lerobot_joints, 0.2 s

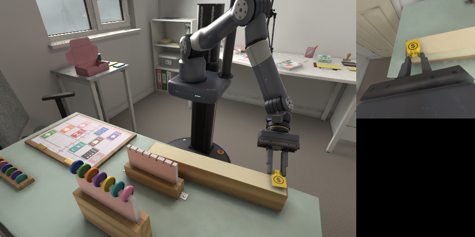R joints -60 67 74 83 -38 132, 492 485 856, 81 18 -56, 21 -98 0, 26. Torso joints 540. Base. Camera 977 420 1293, -74 -41 -53, -48 88 -1
{"j1.pos": -60.4, "j2.pos": 67.2, "j3.pos": 74.2, "j4.pos": 82.5, "j5.pos": -38.3, "j6.pos": 131.7, "grip.pos": 24, "t1.pos": 540.1, "forward.pos": 0.0, "left.pos": 0.0, "turn_left.pos": 0.0}

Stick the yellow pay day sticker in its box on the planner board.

{"j1.pos": -60.3, "j2.pos": 65.4, "j3.pos": 74.6, "j4.pos": 85.0, "j5.pos": -37.8, "j6.pos": 128.7, "grip.pos": 24, "t1.pos": 540.1, "forward.pos": 0.0, "left.pos": 0.1, "turn_left.pos": 0.0}
